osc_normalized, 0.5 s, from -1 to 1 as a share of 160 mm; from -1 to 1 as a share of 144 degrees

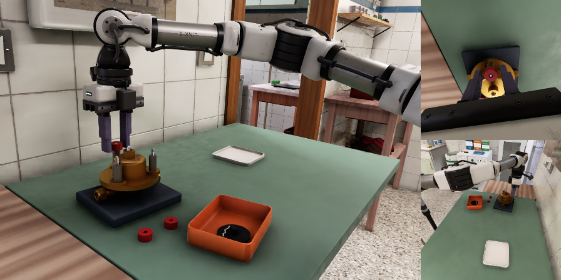R 831 198 973, 0 0 -100, -4 -100 0, 35. Base. Camera 322 626 1183, 53 -80 -29, -83 -56 5

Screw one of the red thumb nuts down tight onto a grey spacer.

[-0.001, 0.002, 0.005, -0.001, 0.001, 0.415, 0.37, 0.000, 0.000, 0.000]
